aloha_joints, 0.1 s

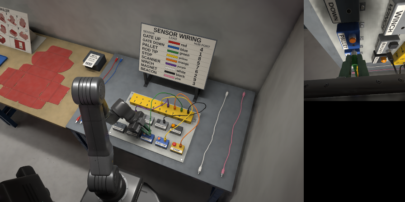R joints -17 36 122 -49 49 152, 394 -74 909, -3 -60 -80, 100 -5 0, 13. Torso joints 463. Base. Camera -119 -367 2116, 49 24 -84, 34 -94 -6
[-0.298, 0.620, 2.137, -0.852, 0.847, 2.649, 0.12, 0.463, 0.000, 0.000, 0.000]

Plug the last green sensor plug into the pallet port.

[-0.297, 0.625, 2.140, -0.857, 0.838, 2.656, 0.00, 0.463, 0.000, 0.000, 0.000]
